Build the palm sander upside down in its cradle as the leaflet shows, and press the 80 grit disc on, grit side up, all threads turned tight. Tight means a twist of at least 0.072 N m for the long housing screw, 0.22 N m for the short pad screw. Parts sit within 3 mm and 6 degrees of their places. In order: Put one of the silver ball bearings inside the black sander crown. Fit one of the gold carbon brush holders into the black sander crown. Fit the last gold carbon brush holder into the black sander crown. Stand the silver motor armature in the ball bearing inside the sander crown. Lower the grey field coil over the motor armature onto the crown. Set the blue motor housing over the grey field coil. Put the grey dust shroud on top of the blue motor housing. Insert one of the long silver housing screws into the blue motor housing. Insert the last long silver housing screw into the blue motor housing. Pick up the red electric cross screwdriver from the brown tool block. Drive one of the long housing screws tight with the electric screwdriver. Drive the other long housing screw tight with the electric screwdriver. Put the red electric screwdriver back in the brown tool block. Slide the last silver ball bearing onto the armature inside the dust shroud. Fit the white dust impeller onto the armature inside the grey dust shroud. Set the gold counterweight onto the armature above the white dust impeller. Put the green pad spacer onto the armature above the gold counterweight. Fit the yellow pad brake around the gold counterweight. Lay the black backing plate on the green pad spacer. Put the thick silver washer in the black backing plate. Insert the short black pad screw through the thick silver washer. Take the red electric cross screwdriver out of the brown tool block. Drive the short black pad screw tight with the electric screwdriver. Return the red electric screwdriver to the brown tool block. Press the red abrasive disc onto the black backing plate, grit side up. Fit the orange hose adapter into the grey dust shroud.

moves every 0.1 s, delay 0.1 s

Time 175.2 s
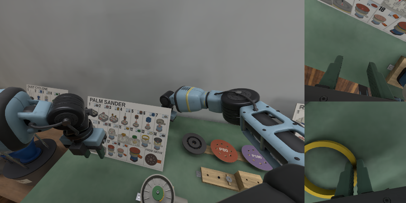C537 R520636369500600500583500444008e573551319 L446598298500600500600500496044e382531256 E484536

R525466470499485500500e545473490
R533470462499480500500e553477484
R536475458499477500500e554482479
R538479455499474500500e553487475
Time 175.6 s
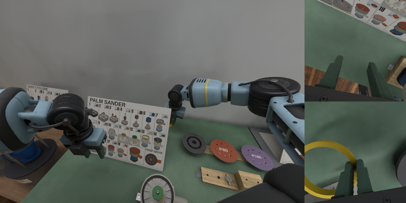C537 R531622357500600501594500466008e594542313 L446599299500600500600500496044e382531257 E484536

R538481454499472500500e551491471
R533481452499471500500
R527480450499471499500
R517480451499472499500
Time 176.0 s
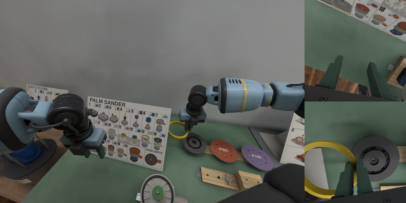C537 R547613336499600501600501507008e615539300 L446598299500600500600500496044e382531257 E484536

R505480453499473500500
R491480454499473500500e508493491
R480480456499473499500e496489503
R468481460499473499500e480484516
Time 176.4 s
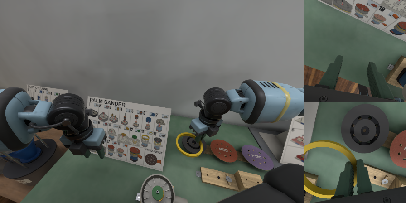C537 R547604316499600501589500546008e620536295 L446598298500600500600500496044e382531257 E484536

R459481463499473500500e468480524
R453483466499474500500e456478529
R451487468500475500500e447481530
R450492469500478500500e441483528
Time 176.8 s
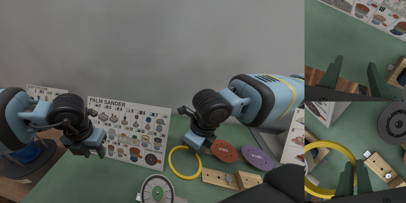C537 R529596300500600500564500577008e601527307 L446598298500600500600500496044e382531257 E484536

R452499470499481500500e440488524
R460510475499488500500e446497519
R471522482500494501500e457508514
R484528491e474515510
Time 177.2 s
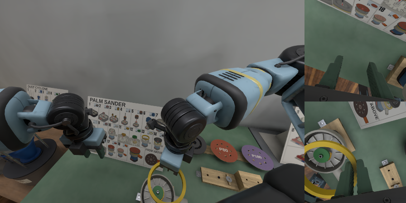C537 R510598287501600500543500590008e578525315 L446598298500600500600500496044e382531257 E484536

R494525497e488514506
R499516499
hold
hold
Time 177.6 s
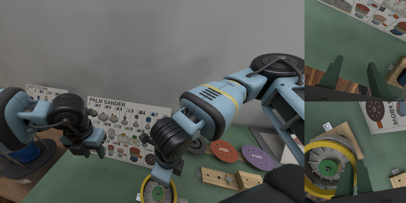C537 R507606285500600500543500590008e574529317 L446598298500600500600500496044e382531256 E484536

hold
hold
R500502501
R500504501
R499505501499500501500
